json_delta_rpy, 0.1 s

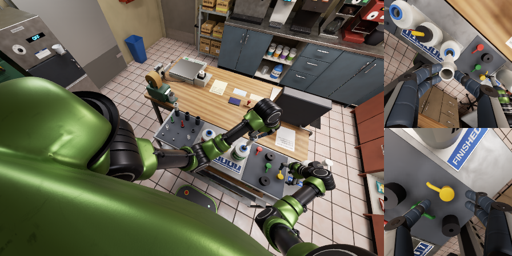R 513 -417 71, -4 -3 -100, -74 -67 5, 65, tips 0 -42 145, 12 41 146, -12 40 147. L 525 -122 320, -3 6 -100, 54 -84 -6, 20, tips 0 18 144, 12 -19 146, -12 -18 146. Base. Camera 93 30 933, 44 24 -86, 48 -88 0

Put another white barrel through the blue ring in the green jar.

{"left": {"grip": 0.04}}
